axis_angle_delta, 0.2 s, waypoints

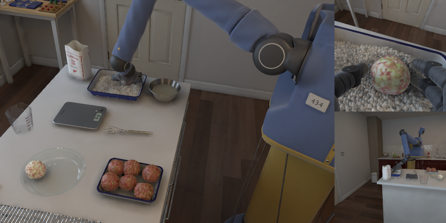R -35 -996 947, -57 -48 -66, -64 77 -1, 74, tips 0 -50 177, 15 47 178, -15 47 178. Base. Camera 1088 -60 1890, -67 -40 -62, -55 83 6

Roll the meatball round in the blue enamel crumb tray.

position: 0.1 0.0 -0.9; rotation: 0.61 -0.78 0.08 0.4; gripper: 5.4; thumb: 0.0 1.1 0.0; index: 0.0 -1.2 0.0; middle: 0.0 -1.2 0.0
base: 0.0 0.0 0.0
